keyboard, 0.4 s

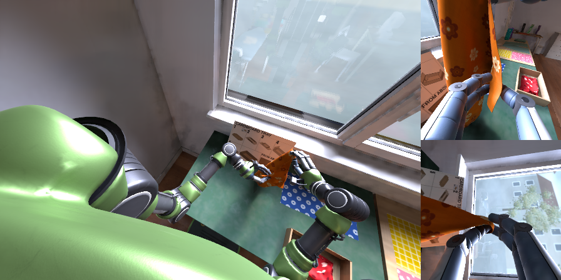R 363 535 289, -14 9 99, -1 -100 9, 0, tips 0 -5 145, 12 4 147, -12 3 147. L 287 687 249, 94 31 -15, -16 0 -99, 0, tips 0 7 147, 12 -6 148, -12 -7 148. Base. Camera 1010, 0 83 56, 100 0 0

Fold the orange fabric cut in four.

L> thumb 0 -26 -19 index 0 21 -14 middle 0 20 -13
